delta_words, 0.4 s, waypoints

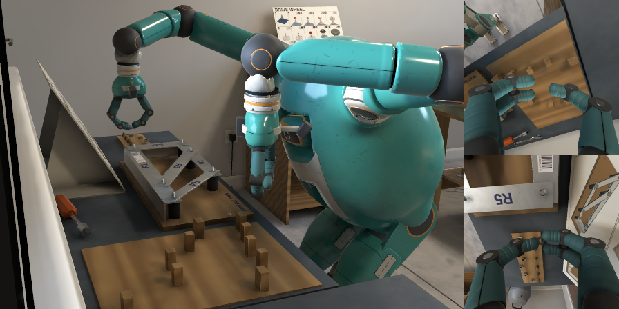R -272 414 1541, 0 100 1, -93 0 -36, 5, tips 0 -13 130, 12 9 131, -12 10 131. L 51 367 947, 0 100 1, -15 1 -99, 19, tips 0 19 129, 12 -18 131, -12 -17 130. Base. Camera 504, 0 30 95, 100 -1 0

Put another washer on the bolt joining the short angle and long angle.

R right 13 down 11 near 57 cw 1 close 5t500504498i500497498m500497498 L right 0 close 1t500500500i500500500m500499500 B500500500
